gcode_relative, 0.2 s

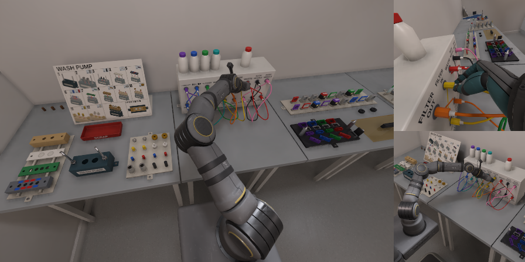R 660 -187 182, 79 -6 -61, -20 -96 -17, 0, tips 9 35 104, 13 50 107, 5 38 55. Base. Head -10 51. Camera 9 146 675, 62 -11 -77, -17 -98 0

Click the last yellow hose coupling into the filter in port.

G91 G1 X-5.3 Y-1.9 Z-0.8
